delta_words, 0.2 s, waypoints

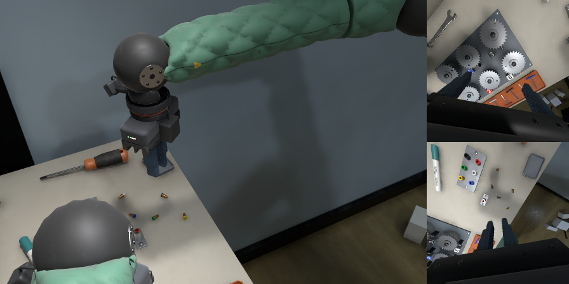R -103 543 569, 1 100 0, 42 0 91, 18. L -114 534 234, 0 100 0, 42 0 91, 110. Camera 718, 0 65 76, 100 0 0

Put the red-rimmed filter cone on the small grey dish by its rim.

R left 33 down 32 near 21 tipaway 0 L right 0 tipaway 0
